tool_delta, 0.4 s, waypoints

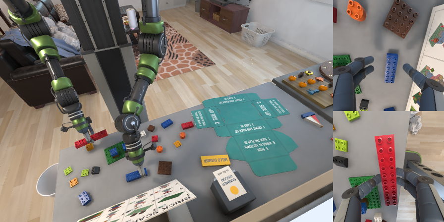R -430 659 455, 0 100 0, -47 0 88, 26, tips 0 -21 144, 12 22 146, -12 22 146. L -155 677 304, 0 100 0, 32 0 -95, 63, tips 0 41 146, 12 -40 146, -12 -40 146. Base. Camera 735, -5 73 68, 100 6 0

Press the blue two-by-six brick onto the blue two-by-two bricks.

R500500500500500500485t500516494i500486495m500486495 L468510509500501500501t500500500i500500500m500500500 B500500500
